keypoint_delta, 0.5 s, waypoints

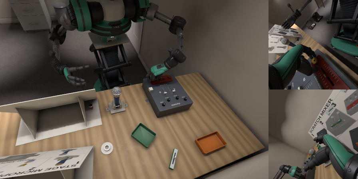R -221 531 551, 99 -16 2, 2 0 -100, 96, tips 15 -12 123, 21 106 124, 4 106 125, -13 107 122, -28 104 102. L 179 641 651, -1 100 -2, 100 1 6, 33, tips 15 -23 124, 24 -71 125, 6 -71 125, -10 -41 66, -22 -39 59. Base. Camera 744, 6 76 65, 100 -8 0

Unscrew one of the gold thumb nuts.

R500500500499500500499500500 L500500500476500469524501533t500494500i500508500m500506500r500500500l500500500 B500500500
